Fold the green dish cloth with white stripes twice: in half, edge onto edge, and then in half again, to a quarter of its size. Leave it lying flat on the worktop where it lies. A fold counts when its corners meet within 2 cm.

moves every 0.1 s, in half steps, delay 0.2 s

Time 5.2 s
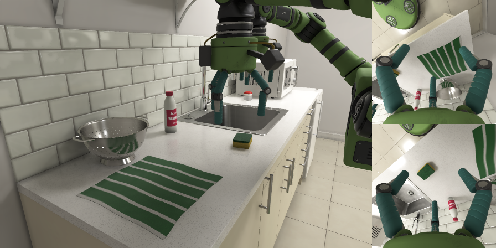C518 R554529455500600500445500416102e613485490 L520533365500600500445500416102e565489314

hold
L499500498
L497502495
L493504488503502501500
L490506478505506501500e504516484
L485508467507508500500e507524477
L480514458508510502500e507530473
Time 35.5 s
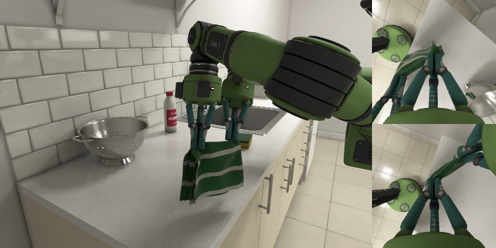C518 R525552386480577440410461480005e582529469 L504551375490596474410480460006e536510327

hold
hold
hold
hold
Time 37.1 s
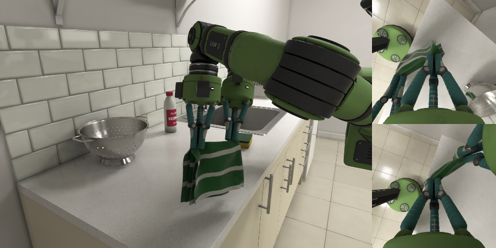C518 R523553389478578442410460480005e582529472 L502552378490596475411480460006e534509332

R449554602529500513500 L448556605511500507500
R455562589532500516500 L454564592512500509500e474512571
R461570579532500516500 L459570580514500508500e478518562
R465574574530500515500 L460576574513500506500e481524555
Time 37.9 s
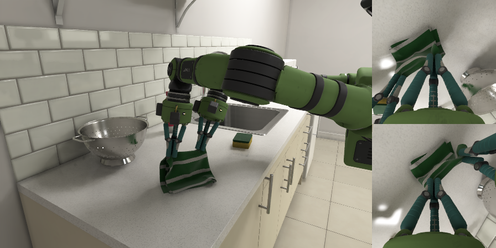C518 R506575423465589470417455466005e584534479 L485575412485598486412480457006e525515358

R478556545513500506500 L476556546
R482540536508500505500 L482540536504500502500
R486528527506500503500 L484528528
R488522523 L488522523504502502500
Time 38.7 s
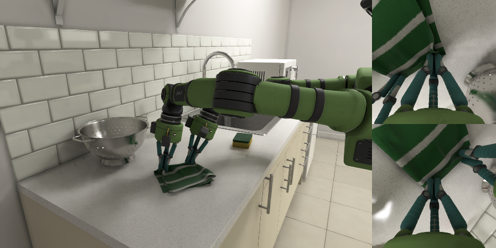C518 R500591436460589480420455461005e585540481 L479591425482598491412480457006e523523370

hold
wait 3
R498500504501500502510 L498500504500500500508
R497500506501500502519 L495500508500500500518
R494500510 L494500510
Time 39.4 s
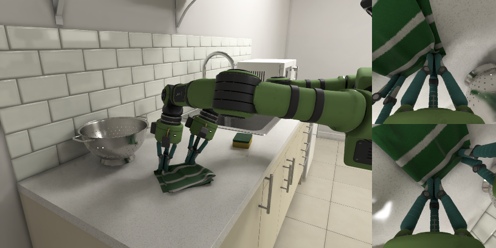C518 R500591437459589480420455461007e585540481 L479591426482598491412480457012e523523370

R494496510 L494496510
R497478506 L497478506
R501456502 L499456503e505474504
R514434508 L500432496
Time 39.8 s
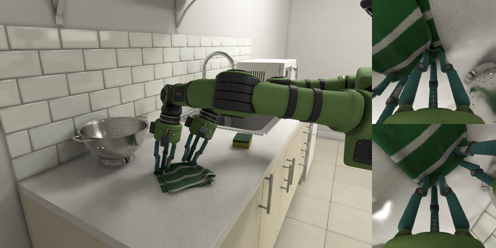C518 R499590438459589480420455460024e585539481 L478590427482598491412480457024e523523372

R532424516 L501420490
R554426529 L503420482
R568434537 L505426476
R575442541 L505432469
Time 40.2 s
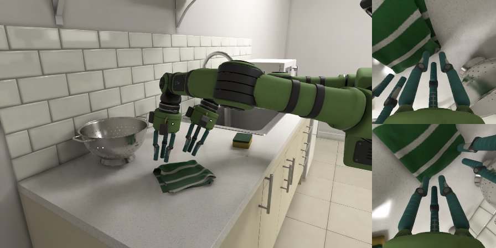C518 R504577441458589480420454460024e588532487 L478577426482598491412480457024e524517371

R576446543 L505436465
R578448542 L506440459e509468467
R580452546 L507444456
R581458547 L508448451
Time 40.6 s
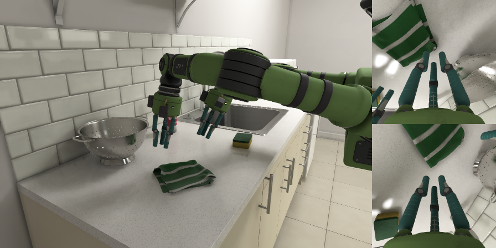C518 R516567447458589481421454460024e597527501 L479566421482598491412480457024e525512364

R577466548 L510456450
R552478532 L505470465
R524490514
R504500502
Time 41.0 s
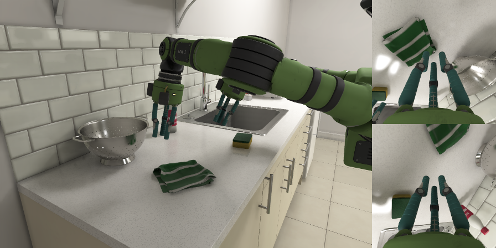C518 R532559457458589481421454460024e608524511 L480556411481598492412480457024e527508357

hold
R498502501
R500502496502498499508 L503502501
R490502471506488503500 L510514501501500497500
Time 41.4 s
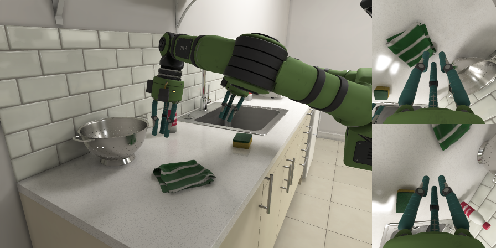C518 R532559457459589480420454460024e608524512 L480556411482598491412480457024e527508357

R478504443513474506500 L515528505501500495500
R470508425517464509500 L517538506504500491500
R466512423518462510500 L516540507504500491500
R469514423518462510500 L517538506505498492500
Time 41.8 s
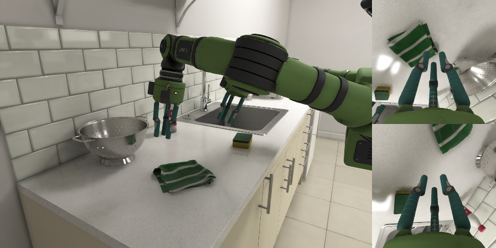C518 R530560451459589481426455450032e602524506 L482559411484598492412482457024e526510356

R471516427516462511500 L520538507503500494500
R473520426517460513500 L520538507505500492500
R470526425517460513500 L517542506504500491500
R468532422518462510500 L517544506504500491500e497512495
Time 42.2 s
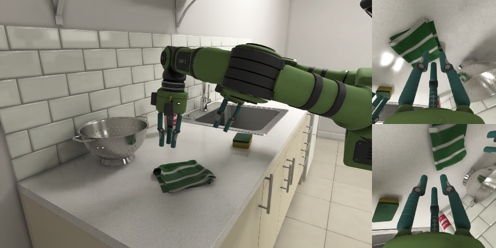C518 R523563435458588480446458427032e594524497 L486567413489599495411488456024e526513355

R468538422518462510500 L517544506502500492500
R471544422518462510500 L520544507503500494500
R471548427516462511500 L518542508505500492500
R472550433516466511500 L517542506505500492500
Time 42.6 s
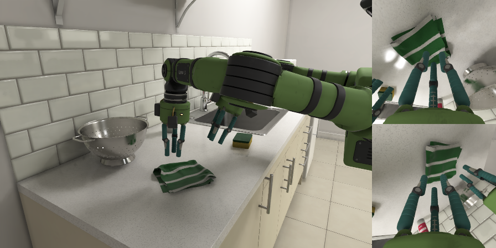C518 R517570421457588480469465412032e587526485 L489575414494600496411493456024e525516354

R475552438515468510500 L515540505503500494500
R479554445512470509500 L514538504501500495500
R482552453511474507500 L512532505501500495500
R487536470506484506500 L506520503502500496500
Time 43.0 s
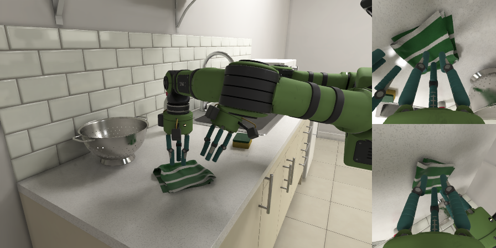C518 R513578410456587479489472405032e583530474 L492582415498600498410498455024e524519353

L504510502
R499502498
R503500501500500500500
hold
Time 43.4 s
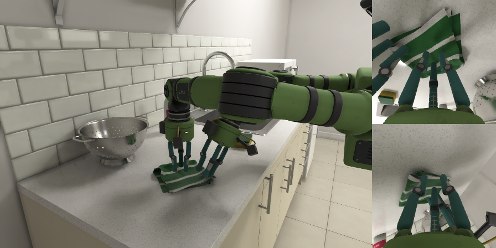C518 R511584405455587478499475403032e582533471 L493585415500600500410500455024e524521353

hold
R497504499 L499502498
R496508498 L499504498
R496512498 L500508500
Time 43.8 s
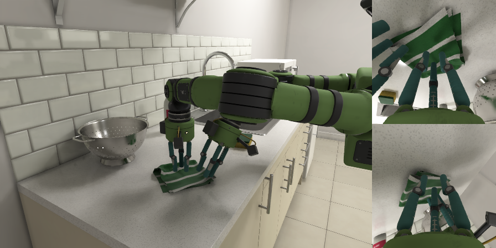C518 R511584405455587478499475403032e582533471 L493585415500600500410500455024e524521353

R496512498 L498508501
R497512499500498500500 L498508501
R497512499 L500508500
R500512500 L500508500
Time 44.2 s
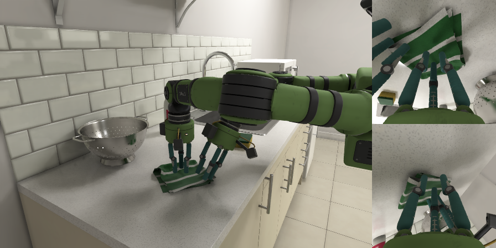C518 R510587404456587478499475403032e582534470 L493587415500600500410500455024e524521353

R500512500 L500508500
R500512500 L499508498
R500514500 L500508500
R500514500 L500508500
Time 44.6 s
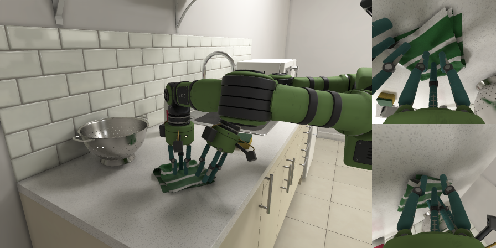C518 R510589404456587478500475403032e581535470 L493588415500600500410500455024e523522353

R500514500 L500506500
R500500500 L500498500
hold
R497496499
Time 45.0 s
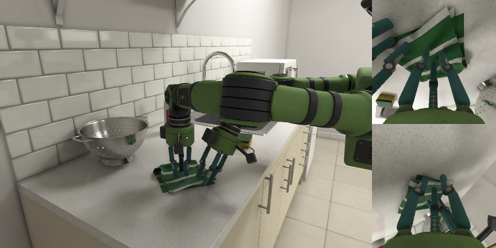C518 R511590405456587478500475403031e581536470 L493589415500600500410500455024e523522353

hold
hold
hold
hold
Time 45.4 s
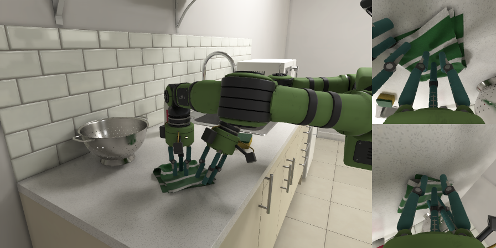C518 R510589404456587478500475403032e581536470 L493588415500600500410500455024e523522353

hold
R500504500 L500510500
R500506500 L500516500
L500516500
hold
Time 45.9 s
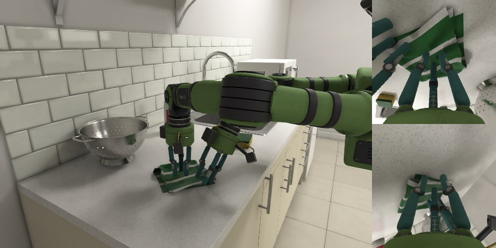C518 R510589404456587478500475403031e581536470 L493590415500600500410500455024e523523353

hold
hold
hold
L499502498
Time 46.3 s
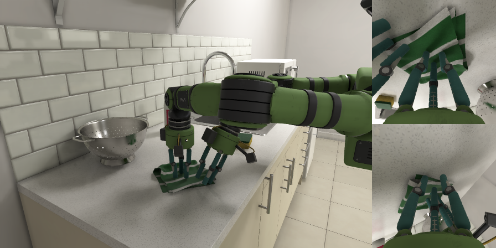C518 R510589404456587478500475403031e581536470 L493591415500600500410500455024e523523353

L497504499
L496504500500504500500
L492504502500508500500
L491504505500510500500
L490504506500510500500
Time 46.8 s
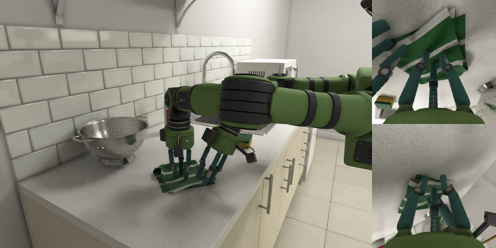C518 R510589404456587478500475403031e581536470 L492591415500600500410500457024e523524354

L490504506500510500500
L491502505500510500500
L495502503
hold
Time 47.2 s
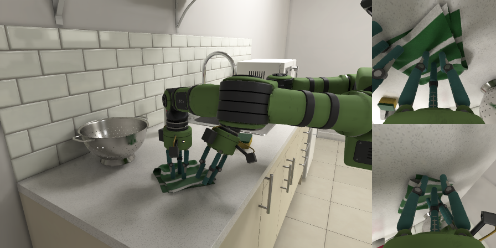C518 R510589404456587478500475403031e581536470 L491592416500600500407500463024e523524355

L497502499
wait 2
R498506501
L500504500
L497504502500504500500
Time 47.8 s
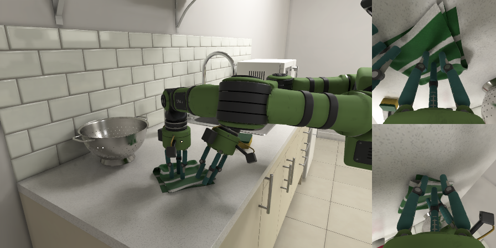C518 R510589404456587478500475403031e581536470 L490592416500600500407500464024e523524356

R497506499 L494504501500506500500
L492502502500508500500
L490502503500508500500
L490504503500508500500
